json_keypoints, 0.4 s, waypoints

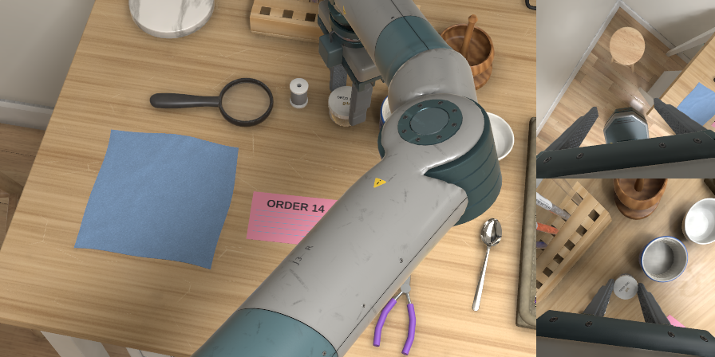R 472 -790 35, 0 0 -100, -98 17 0, 54. L 675 -88 295, 0 0 -100, 0 -100 0, 128. Camera -69 -320 1102, 41 -25 -88, -55 -83 -2
{"right": {"points": [472.6, -790.1, 155.4, 508.8, -796.4, 35.2, 435.6, -783.6, 35.5]}, "left": {"points": [675.3, -87.8, 415.5, 675.3, -161.6, 295.3, 674.9, -13.6, 295.6]}}

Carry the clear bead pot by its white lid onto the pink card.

{"right": {"points": [470.8, -788.4, 156.7, 502.3, -793.9, 36.6, 438.9, -782.8, 36.8]}, "left": {"points": [675.2, -87.5, 415.5, 675.2, -161.4, 295.4, 674.9, -13.4, 295.5]}}
